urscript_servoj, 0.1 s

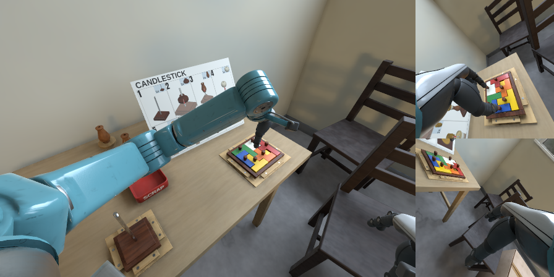R joints 33 26 -18 142 22 -115 34, 439 -201 121, 0 0 -100, 100 5 0, 96, tips 15 -12 123, 21 106 124, 4 106 125. L joints 69 17 -45 97 26 -99 47, 609 101 152, 1 -1 -100, -100 -1 -1, 31, tips 15 -15 124, 15 -79 126, 6 -43 72. Torso joints 215. Base. Head 30 42. Camera 180 42 515, 64 37 -67, 50 -87 0
servoj([0.5794, 0.4548, -0.3191, 2.4779, 0.3865, -2.0073, 0.5847]) # right
rq_move(0) # right
set_thumb([0.015, -0.012, 0.123]) # right
set_index([0.021, 0.106, 0.124]) # right
set_middle([0.004, 0.106, 0.125]) # right
servoj([1.2061, 0.2944, -0.7904, 1.6987, 0.4492, -1.7312, 0.8193]) # left
rq_move(174) # left
set_thumb([0.015, -0.015, 0.124]) # left
set_index([0.015, -0.079, 0.126]) # left
set_middle([0.006, -0.043, 0.072]) # left
set_torso([0.215])
set_base([0.000, 0.000, 0.0000])
set_head([0.5203, 0.7387])

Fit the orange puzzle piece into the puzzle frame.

servoj([1.2112, 0.2948, -0.7863, 1.7076, 0.4569, -1.7486, 0.8198]) # left
rq_move(167) # left
set_thumb([0.015, -0.013, 0.124]) # left
set_index([0.015, -0.080, 0.126]) # left
set_middle([0.006, -0.044, 0.075]) # left
